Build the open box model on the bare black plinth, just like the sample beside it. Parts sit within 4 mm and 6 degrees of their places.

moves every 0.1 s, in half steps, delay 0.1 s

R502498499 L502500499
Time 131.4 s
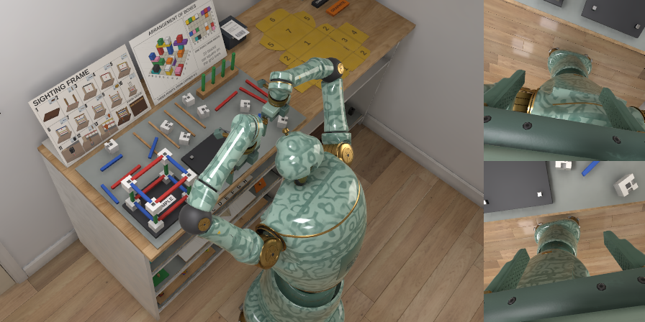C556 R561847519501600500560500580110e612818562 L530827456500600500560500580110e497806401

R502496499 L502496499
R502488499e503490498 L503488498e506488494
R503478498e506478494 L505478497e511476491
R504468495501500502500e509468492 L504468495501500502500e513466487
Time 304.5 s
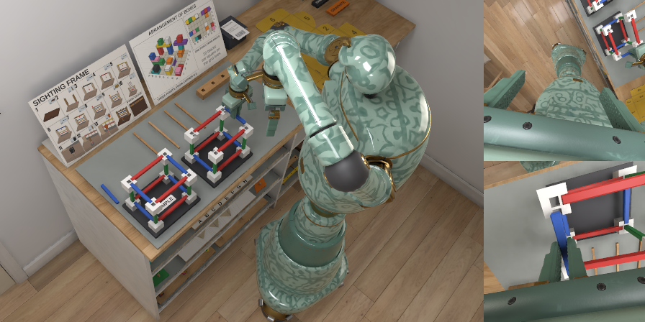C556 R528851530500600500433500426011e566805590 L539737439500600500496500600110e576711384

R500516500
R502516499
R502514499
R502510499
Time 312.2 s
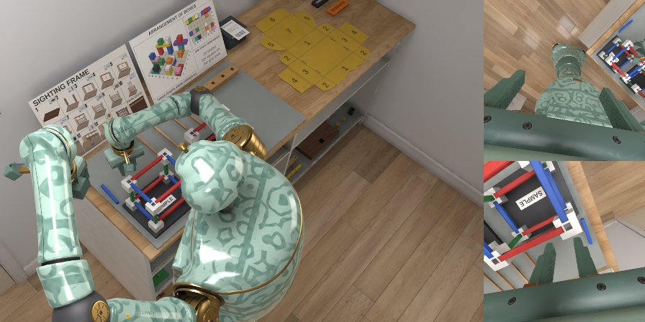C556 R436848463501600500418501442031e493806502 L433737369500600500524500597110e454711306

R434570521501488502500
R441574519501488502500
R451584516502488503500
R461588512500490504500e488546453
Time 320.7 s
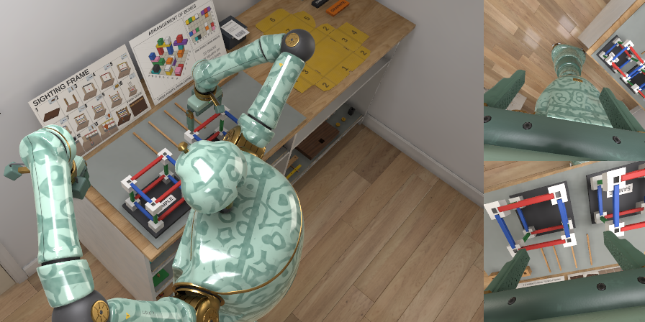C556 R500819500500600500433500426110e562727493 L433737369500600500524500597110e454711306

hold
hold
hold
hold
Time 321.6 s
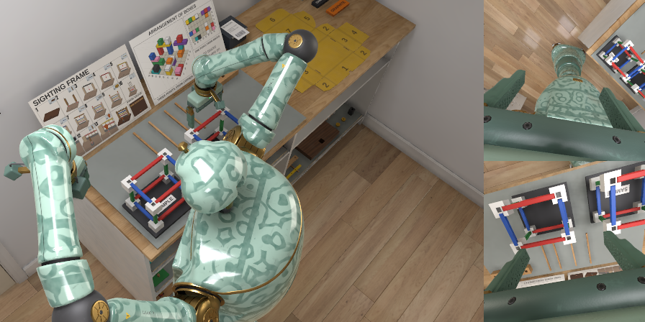C556 R500817500501600500433500426110e562727492 L433737369500600500524500597110e454711306

done
